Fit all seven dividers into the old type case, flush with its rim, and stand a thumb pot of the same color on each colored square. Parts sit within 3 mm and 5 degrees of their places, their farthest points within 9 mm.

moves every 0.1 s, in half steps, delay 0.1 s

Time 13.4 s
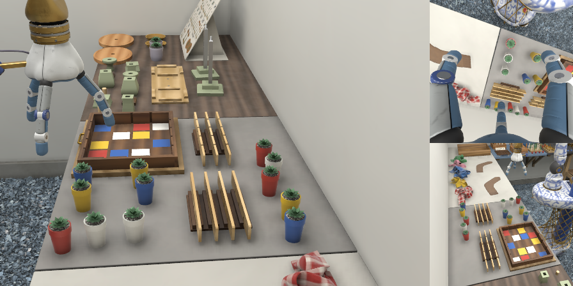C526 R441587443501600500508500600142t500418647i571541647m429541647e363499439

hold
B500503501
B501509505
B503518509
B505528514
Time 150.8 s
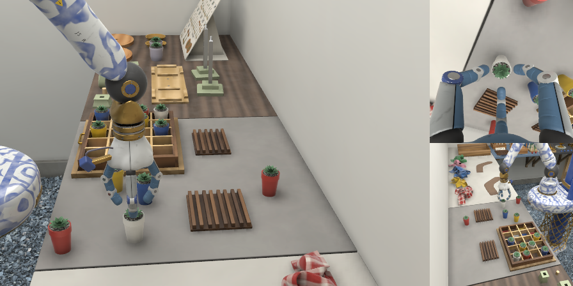C526 R466637460501600500482500598050t500467646i529516647m472516646e416511444

R500534500
R500520500
hold
hold
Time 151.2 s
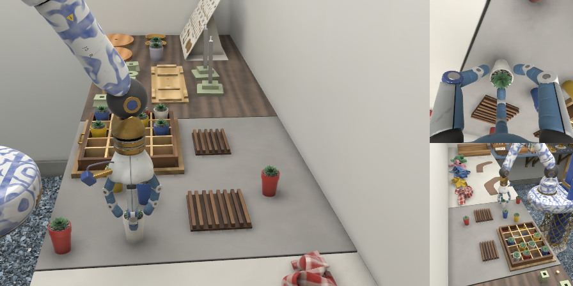C526 R466643460500600500482500598050t500467646i529516647m472516646e421514444

hold
R501500502t500504501i495498500m503498501
R500502500
R500502500t500504500i495498500m504498500
R500502500i497498499
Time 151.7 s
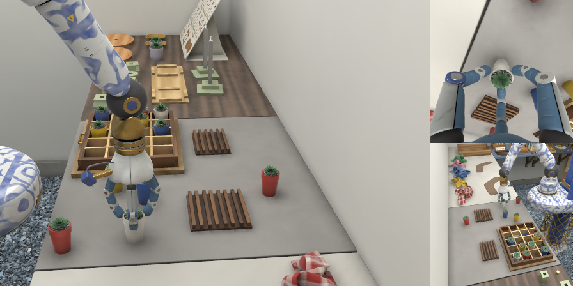C526 R466644460501600500482500598043t500471647i525515647m474515647e421514444

Rt500506498i493496497m507496497
R500498500t500509497i490494496m511494496
R500490500t500509497i489494496m512493496
R499476503
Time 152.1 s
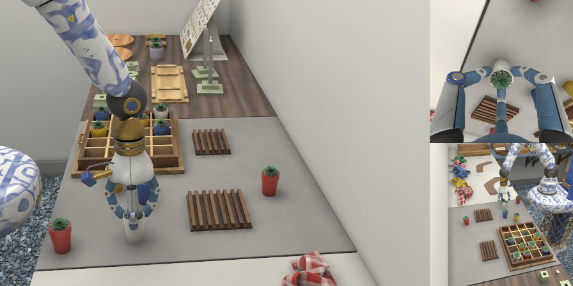C526 R466644460501600500482500598039t500472646i523514646m476514646e421514444

R499452509
R497432520i490494496
R495424549
R492430580
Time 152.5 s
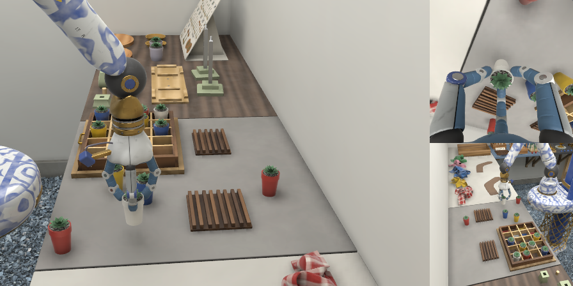C526 R465632463501600500482500598039t500472646i523514646m476514646e414510445

R490450602
R489472616501498502500
R488488620e517508534
R487496623e526514535
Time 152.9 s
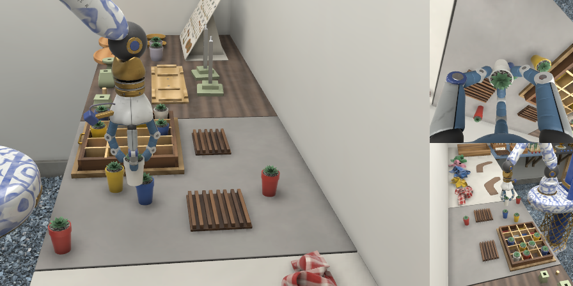C526 R463623486500600500481500598039t500472646i523513646m476514646e409507453

R487500621
R487500623
R489500622
R487502621
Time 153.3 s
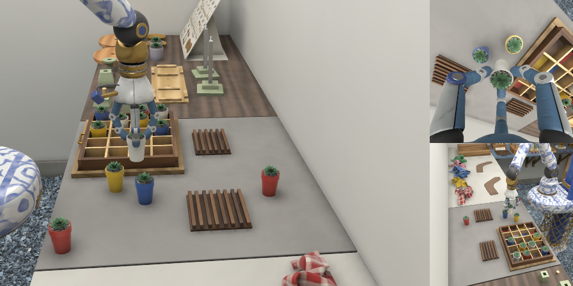C526 R459623513500600500481500598039t500472646i523513646m476514646e415510463

R487504621
R488506620
R489512616
R488518603
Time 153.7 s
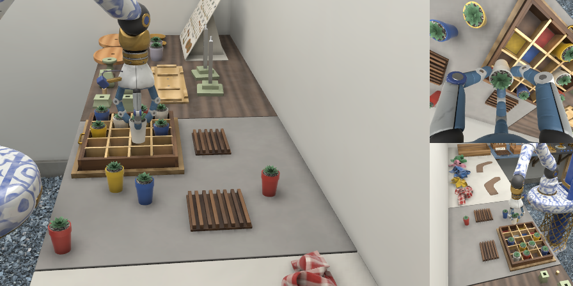C526 R456624539500600500481500598039t500472646i523513646m476514646e422517477

R493526576
R496530546
R499522520
R500512504
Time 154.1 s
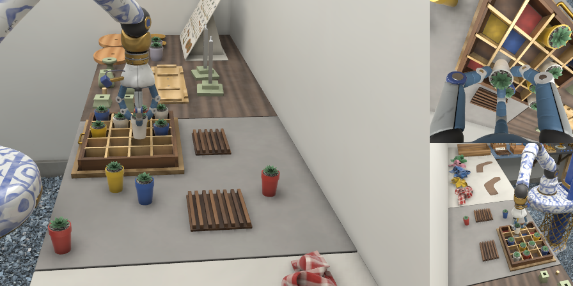C526 R454630554500600500481500598039t500472646i523513646m476514646e425525489

hold
hold
hold
hold
R502512499
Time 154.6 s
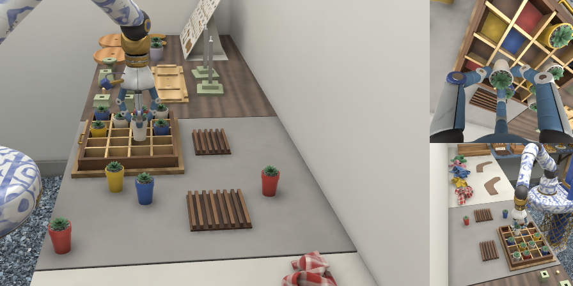C526 R454631554500600501481499598039t500472646i523513646m476514646e426526489

R502528499
R502540499
R500544500
R500536500
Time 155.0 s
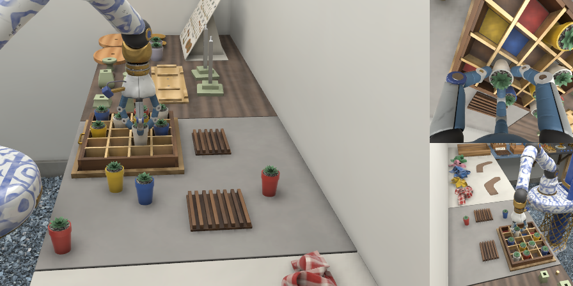C526 R454637554500600500481499598039t500472646i523513646m476514646e427528491

R500524500
hold
hold
R500500500
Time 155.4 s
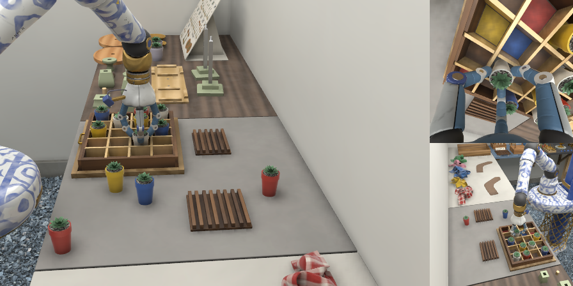C526 R454642554500600501481499598039t500472646i523513646m476514646e429531493

hold
Rt500506498i492496498m508495497
R500502500t500502499i497499499m503498499
Rt500499500i501500500m499500500
Rt500499500i501501500m499501500
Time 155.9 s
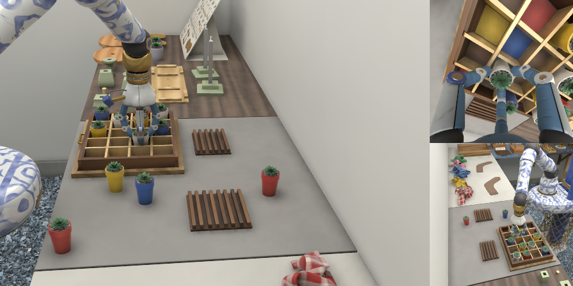C526 R454642554500600501481499598040t500471646i524514646m475514647e429531493

Rt500498500i501501500m498501500
R499498498t500498500i502501500m498501500
R499490498t500497500i503501500m497502500
R500472500
R500460496i502501500
R505458474t500499500
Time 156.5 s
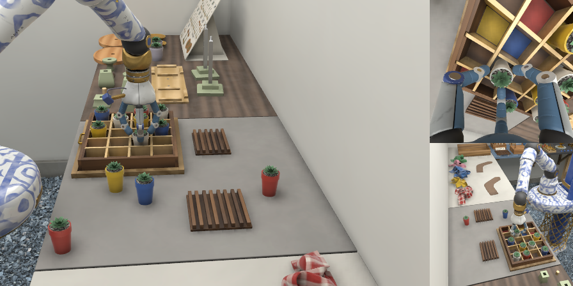C526 R454639554500600501481499598047t500468646i527515646m472516647e428530492

R510464449
R516474419
R518484397
R521490387
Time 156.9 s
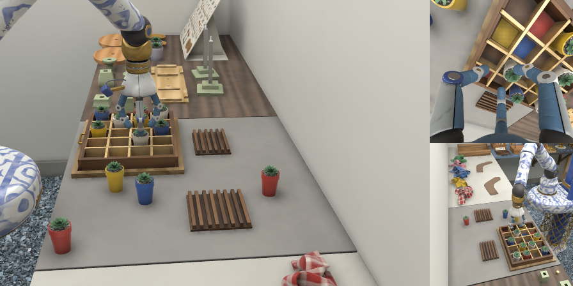C526 R456632543500600501481499598049t500467646i528516646m472516647e426523483

R522496384
R522500384
R520502385
R519502394
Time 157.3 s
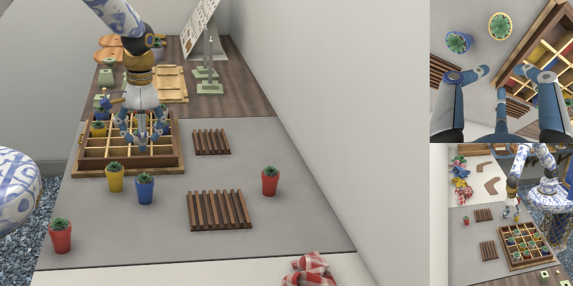C526 R462631519500600501481499598049t500467646i528516646m472517647e423516469

R517506406
R514510430
R508514454
R504512477
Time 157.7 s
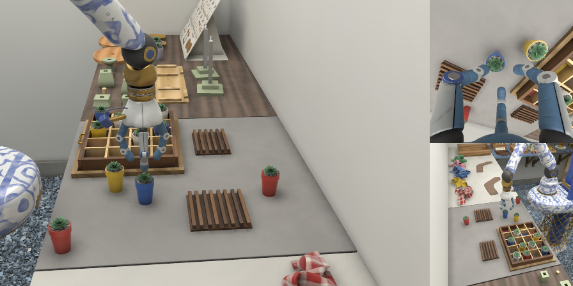C526 R466632499500600501481499598049t500467646i528516646m472517647e421514459

R502510493
hold
hold
hold
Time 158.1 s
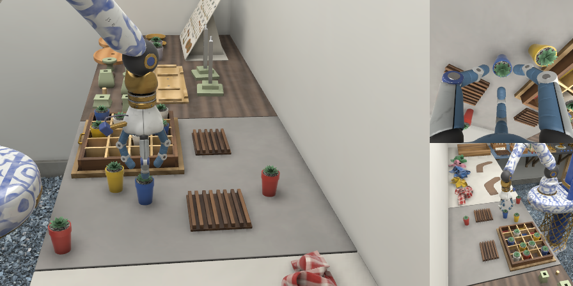C526 R466634496500600500481500598049t500467646i528516646m472517647e422514458

R496518501
R494538502
R496542501
R497534499
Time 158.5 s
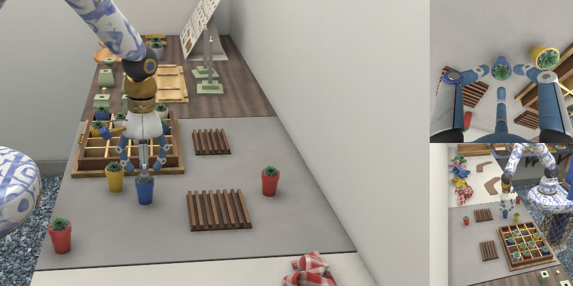C526 R466638496500600500481500598049t500467646i528516646m472517647e424516459

R500518500e513510499
R500506500e507504495
hold
hold
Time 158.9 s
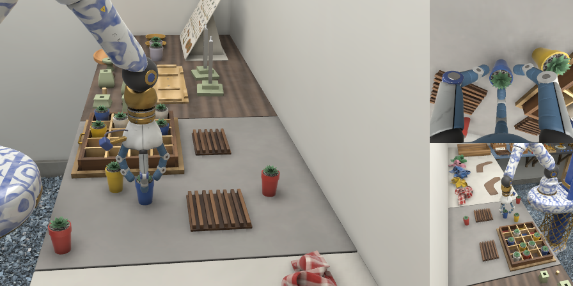C526 R466643496500600500481500598049t500467646i528516646m472517647e427518459

R501500502t500502500i498499500m502498500
R500502500t500505500i496498500m504497500
R500502500i496498500
R500502500t500504500i496498500m504498500
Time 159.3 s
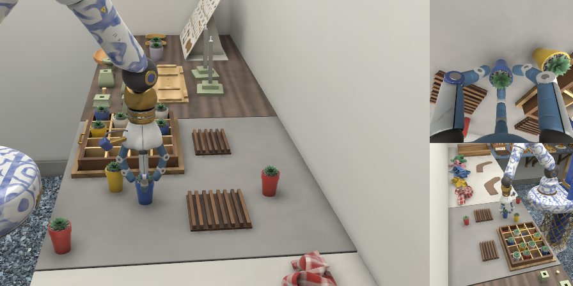C526 R466644496500600500481500598044t500470646i526515646m474515647e428518459

R500500500t500502499i497498499m504498499
R500498500t500505498i493496497m508496497
R500490500t500507497i490494496m511494495
R499476503i490495496
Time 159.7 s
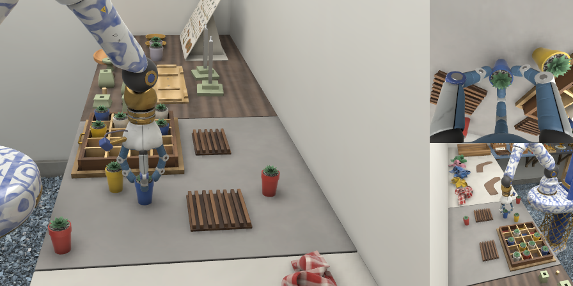C526 R466643496500600500481500598040t500472646i524513646m476514646e428518459

R493454516
R485436534500498500500m509495497
R471436565500494500500
R459450593500492500500
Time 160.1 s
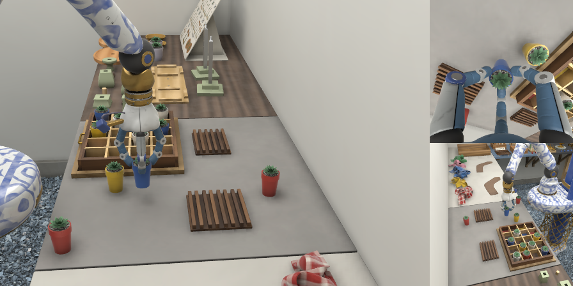C526 R463633501501600500480500598039t500472646i524513646m476514646e422514459

R452470609500490500500
R450484614500488500500
R450494616501488502500
R450500616501488502500
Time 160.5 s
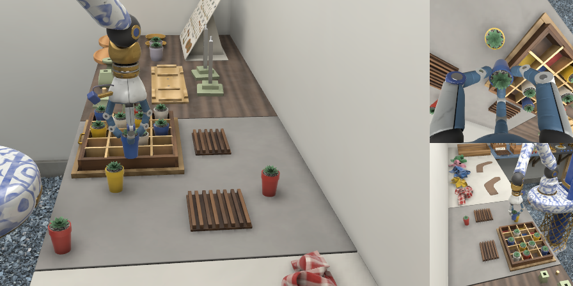C526 R452627525501600500472500596039t500472646i524513646m476514646e418513469

R453504610502490499500
R455506599502492499500
R465510576502494499500
R478514549
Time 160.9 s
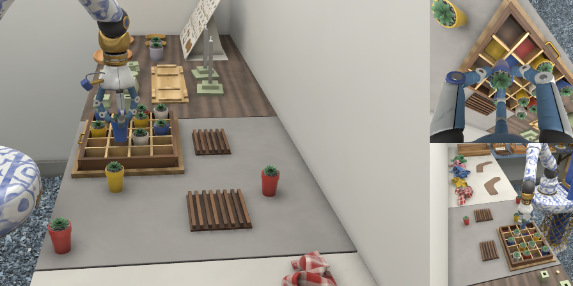C526 R441628547500600500466500594039t500472646i524513646m476514646e420518483

R490512523
R498508507
hold
R501500497500498500500i491495497m509494496
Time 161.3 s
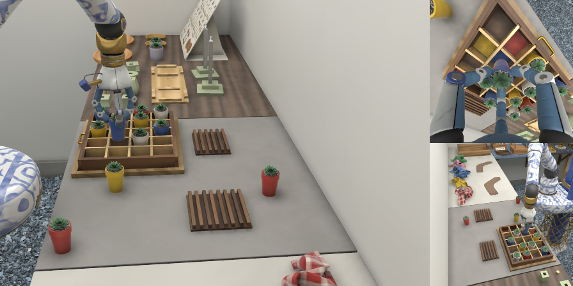C526 R439631552500600501465500594039t500472646i524513646m476514646e420520488

hold
hold
R500514500
R500528500
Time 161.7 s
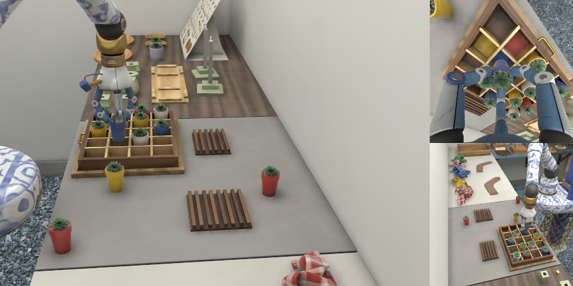C526 R440631552501600501464500593039t500472646i524513646m476513646e421520488

R500540500
R500544500
R499536498
R499522498
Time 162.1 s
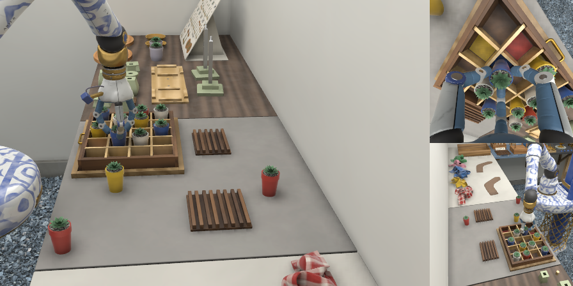C526 R440640552500600500464500593039t500472646i524513646m476513646e423524491

R500510500
R500502500
hold
hold
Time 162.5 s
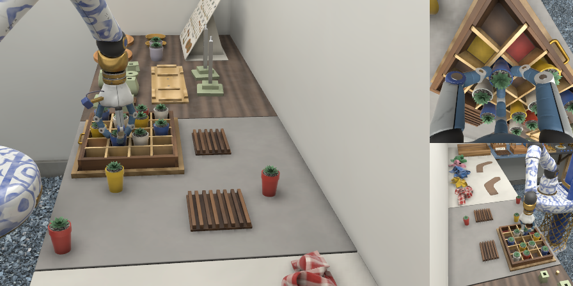C526 R440642552500600500464500593039t500472646i524513646m476513646e424525492

R500500500t500505499i494496498m507496498
R500502500t500502499i498499499m502499499
Rt500499500i501500500m499500500
Rt500499500i501501500m499501500
R500498500t500498500i502501500m499501500
R500488500t500498500i502501500m498501500
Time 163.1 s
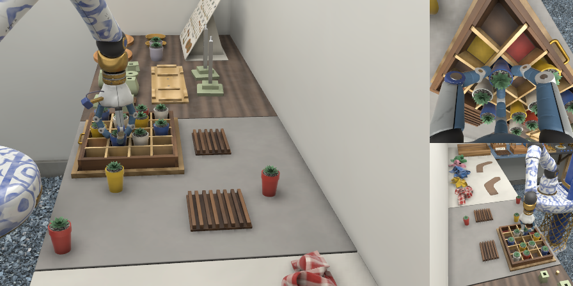C526 R440642552500600500464500593042t500471646i525514646m474514646e424525492

R499470498t500498500
R499456492i502501500m498501500
R497454469501500502500t500499500i502502500m498501500
R495460442t500499500m499501500
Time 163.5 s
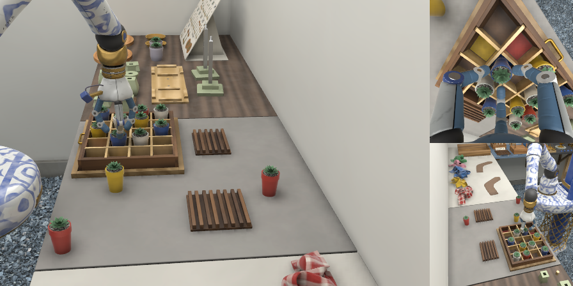C526 R439636551501600501464500593046t500469646i527515646m473515646e422522489

R491470411500500504500m499501500
R489482388500500506500
R488492380500500506500t500499501i500500501
R487498377500500506500
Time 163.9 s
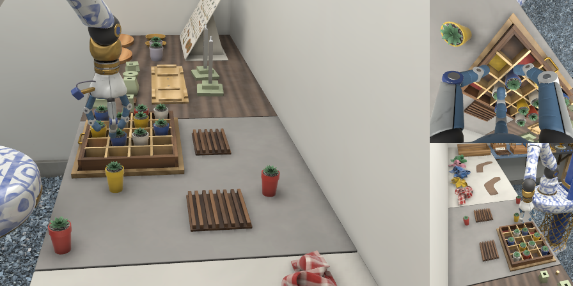C526 R438630533498600502464498593049t500468646i528516646m471516646e417513476

R487498377498500507500
R487498378498500507500
R487500378499500509500
R487500378499500509500
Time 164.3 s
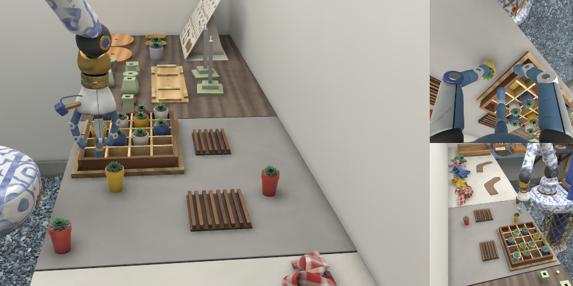C526 R436629507494600502464496593050t500467647i529516647m471516646e408506461

R489500378500500506500
R488500380500500506500
R487502378498500507500
R488504380498500507500
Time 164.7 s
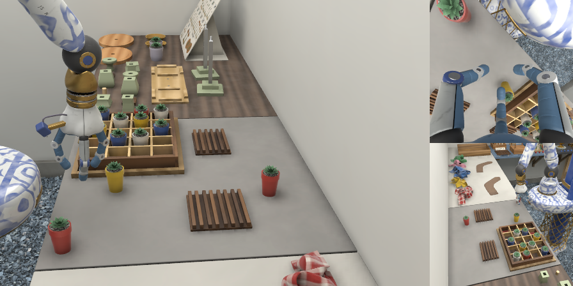C526 R434630481490599503465494593050t500467647i528516647m471516646e399503452

R488504387500500504500
R490508397500500504500
R493512421e504506466
R497516448e509508469
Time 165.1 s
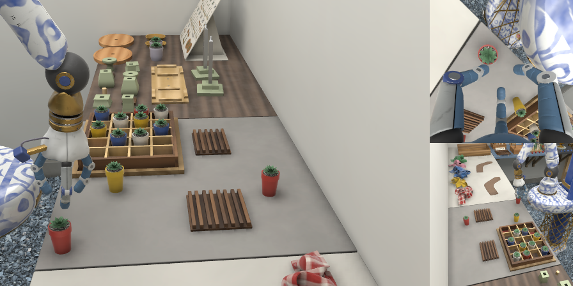C526 R432631456486599504465492593050t500467647i528516647m471516646e395502446

R499514475
R499510492
hold
hold
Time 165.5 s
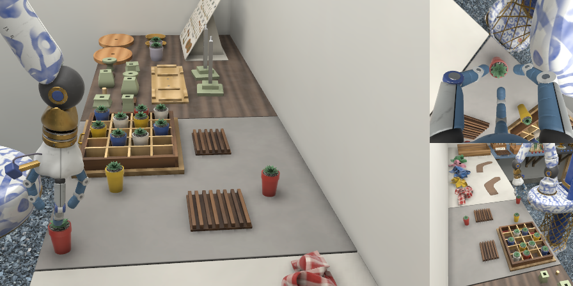C526 R431634449485599503465492593050t500467647i528516647m471516646e397503441

hold
R502520499
R499540498
R499546498
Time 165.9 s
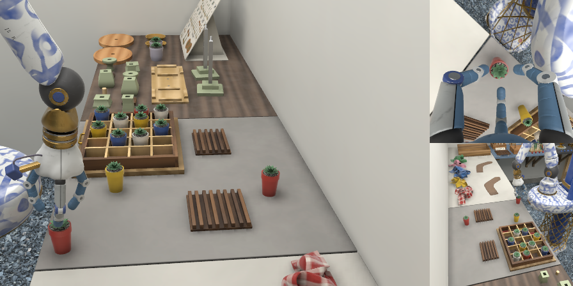C526 R431636449485599502465492593050t500467647i528516647m471516646e399504440

R500538500
R500522500
hold
hold
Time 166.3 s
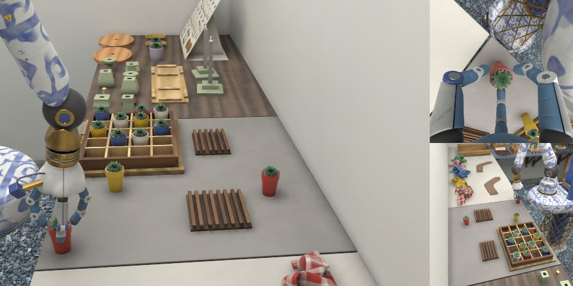C526 R432644449485599503465492593050t500467647i528516647m471516646e407508436

hold
R500500500t500504500i497498500m502499501
R500502500t500506500i495497500m504498501
Rt500506500i495497500m504498500
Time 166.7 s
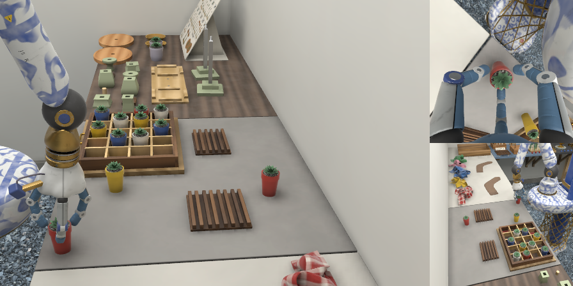C526 R431644449485599503465492593047t500469647i527516647m472516647e407508437

R500502500t500502499i498499499m502499499
Rt500504499i494497498m506497498
R500498500t500507497i490495496m510495496
R500488500t500508497i489494496m511494496
R499478503t500508497m511494496
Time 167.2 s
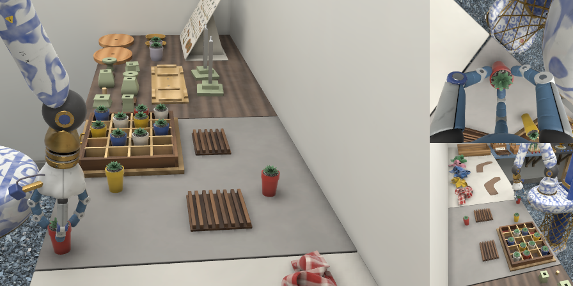C526 R431644449485599503465492593040t500473646i524514646m475514646e408508437

R498458518
R499438537
R497438570
R498450600
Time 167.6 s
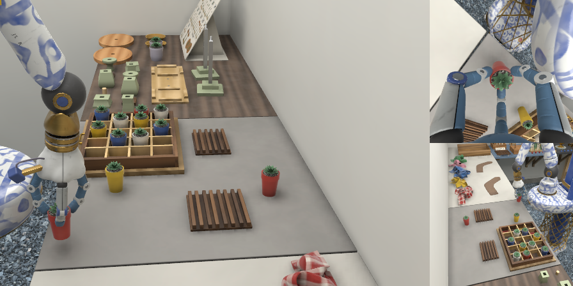C526 R431635453485599502465493593039t500474646i524513646m475514646e399504442

R498464617
R495476622
R494488624502500499500
R495496626
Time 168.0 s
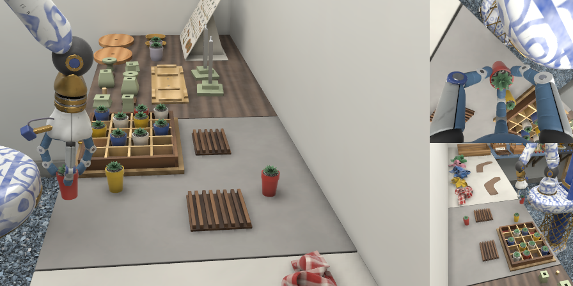C526 R430627476486599502465493593039t500474646i524513646m475514646e394501452

R498498627
R498500627502500499500
R497500626
R495502626
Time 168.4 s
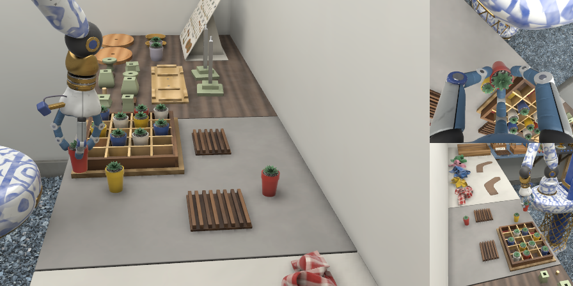C526 R428626503486599502465494593039t500474646i524513646m475514646e404504458

R496502628
R496504628
R497506621
R497510608503500497500
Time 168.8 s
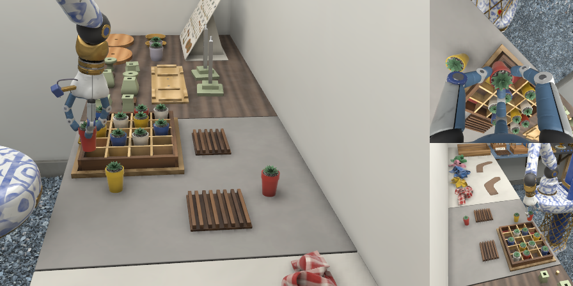C526 R426627530486599502465494593039t500474646i524513646m475514646e415511471

R497516582
R498518556
R500514528
R499510509
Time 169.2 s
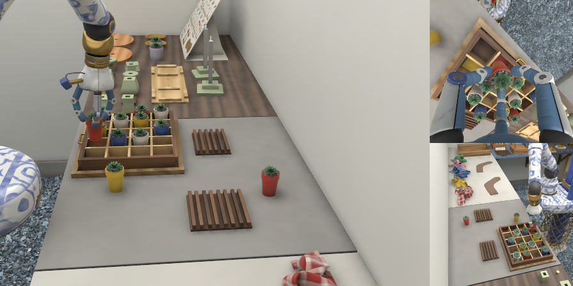C526 R425630548487599502465493593039t500474646i524513646m475514646e420518483

hold
hold
hold
R500512500
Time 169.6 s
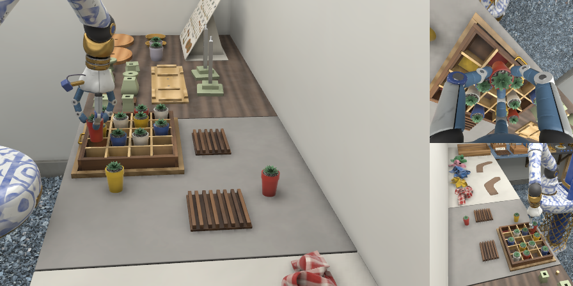C526 R425631549487599503465493593039t500474646i524513646m475514646e421519484

R498528501
R497540499
R497544499
R500538500
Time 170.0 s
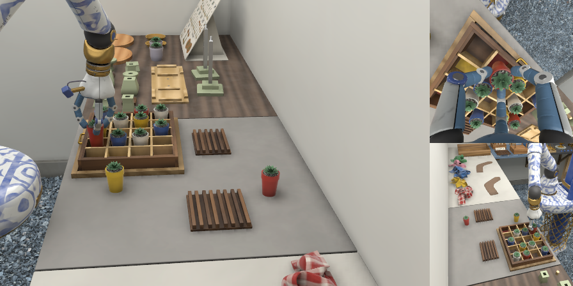C526 R425636549487599503465493593039t500474646i524513646m475514646e422521486

R500524500
R500510500
hold
hold
